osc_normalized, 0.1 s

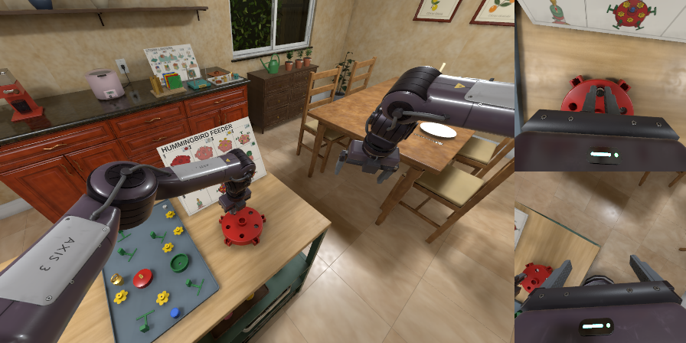R 549 -342 283, 27 -11 -96, -38 -92 -1, 110. L 622 52 54, 21 14 -97, 57 -82 0, 14. Base. Camera 141 -8 678, 75 -5 -66, -7 -100 0

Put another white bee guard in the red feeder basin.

[0.000, 0.000, 0.000, 0.000, 0.000, 0.000, -1.00, -0.001, -0.003, -0.004, 0.000, 0.000, 0.000, 0.78, 0.000, 0.000, 0.000]
